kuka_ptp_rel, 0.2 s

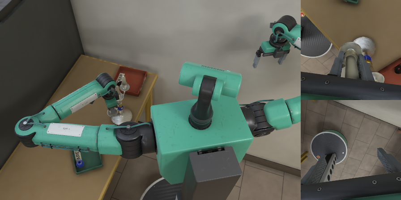R joints 16 113 7 126 -58 96 -144, 354 -415 1231, 0 0 -100, 0 -100 0, 110. L joints 75 74 -80 135 -96 89 163, 397 316 996, 1 0 -100, 98 21 0, 29. Torso joints 677. Base. Camera -460 257 2207, 58 -9 -81, -17 -98 -1

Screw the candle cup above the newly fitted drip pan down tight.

R: PTP_REL {A1 0.05, A2 -0.03, A3 -0.04, A4 0.00, A5 -0.01, A6 0.02, A7 0.00}
L: PTP_REL {A1 -0.09, A2 -0.34, A3 0.20, A4 0.15, A5 -0.22, A6 0.53, A7 -11.78}
L: GRIP(0.0)
